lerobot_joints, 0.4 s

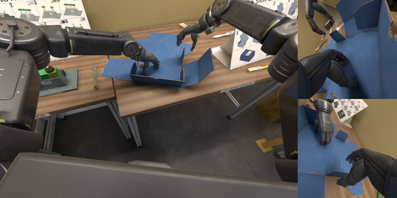R joints 97 23 -104 48 128 -57 -45, 676 -118 105, 0 0 -100, 48 88 0, 59, tips 13 4 105, 18 76 105, 3 75 105, -10 75 102, -23 74 92. L joints 97 29 -115 86 95 -31 4, 584 44 15, 1 -1 -100, -61 79 -1, 60, tips 13 -3 104, 17 -75 105, 3 -76 105, -10 -76 102, -23 -76 91. Torso joints 690. Base. Head 6 57. Camera 120 7 467, 54 5 -84, 10 -99 0
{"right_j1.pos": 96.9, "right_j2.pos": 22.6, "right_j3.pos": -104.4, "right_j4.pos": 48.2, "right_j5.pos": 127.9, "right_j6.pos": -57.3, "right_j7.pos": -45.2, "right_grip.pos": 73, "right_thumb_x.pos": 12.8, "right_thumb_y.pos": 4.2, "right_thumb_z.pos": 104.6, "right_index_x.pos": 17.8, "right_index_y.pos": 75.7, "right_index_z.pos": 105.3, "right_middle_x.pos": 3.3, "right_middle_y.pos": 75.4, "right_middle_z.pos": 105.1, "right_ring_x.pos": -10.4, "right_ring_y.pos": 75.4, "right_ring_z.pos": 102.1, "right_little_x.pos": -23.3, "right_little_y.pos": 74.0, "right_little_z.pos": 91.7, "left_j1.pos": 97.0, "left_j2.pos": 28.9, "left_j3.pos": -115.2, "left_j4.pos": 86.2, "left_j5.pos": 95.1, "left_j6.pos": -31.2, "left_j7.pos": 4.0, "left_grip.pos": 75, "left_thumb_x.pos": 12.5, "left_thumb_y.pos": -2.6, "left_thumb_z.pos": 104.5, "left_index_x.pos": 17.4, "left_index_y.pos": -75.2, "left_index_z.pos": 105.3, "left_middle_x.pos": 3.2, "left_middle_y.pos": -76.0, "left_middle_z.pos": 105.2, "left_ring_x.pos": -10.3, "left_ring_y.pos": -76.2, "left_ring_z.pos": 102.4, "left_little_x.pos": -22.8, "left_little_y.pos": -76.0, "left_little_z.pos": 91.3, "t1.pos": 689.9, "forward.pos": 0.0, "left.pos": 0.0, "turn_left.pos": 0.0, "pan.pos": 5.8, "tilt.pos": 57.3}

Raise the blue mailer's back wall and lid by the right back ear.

{"right_j1.pos": 95.1, "right_j2.pos": 22.1, "right_j3.pos": -103.9, "right_j4.pos": 47.1, "right_j5.pos": 127.6, "right_j6.pos": -56.6, "right_j7.pos": -46.2, "right_grip.pos": 54, "right_thumb_x.pos": 12.9, "right_thumb_y.pos": 13.1, "right_thumb_z.pos": 104.5, "right_index_x.pos": 17.8, "right_index_y.pos": 69.0, "right_index_z.pos": 105.4, "right_middle_x.pos": 3.3, "right_middle_y.pos": 69.5, "right_middle_z.pos": 105.3, "right_ring_x.pos": -10.4, "right_ring_y.pos": 69.4, "right_ring_z.pos": 102.2, "right_little_x.pos": -23.3, "right_little_y.pos": 71.2, "right_little_z.pos": 91.6, "left_j1.pos": 95.6, "left_j2.pos": 28.5, "left_j3.pos": -115.3, "left_j4.pos": 85.1, "left_j5.pos": 95.7, "left_j6.pos": -31.0, "left_j7.pos": 2.6, "left_grip.pos": 71, "left_thumb_x.pos": 10.6, "left_thumb_y.pos": -6.4, "left_thumb_z.pos": 104.4, "left_index_x.pos": 17.4, "left_index_y.pos": -75.0, "left_index_z.pos": 105.4, "left_middle_x.pos": 4.3, "left_middle_y.pos": -78.4, "left_middle_z.pos": 106.8, "left_ring_x.pos": -10.3, "left_ring_y.pos": -76.0, "left_ring_z.pos": 102.4, "left_little_x.pos": -23.1, "left_little_y.pos": -77.2, "left_little_z.pos": 90.7, "t1.pos": 689.0, "forward.pos": 0.0, "left.pos": 0.0, "turn_left.pos": 0.0, "pan.pos": 5.8, "tilt.pos": 57.3}
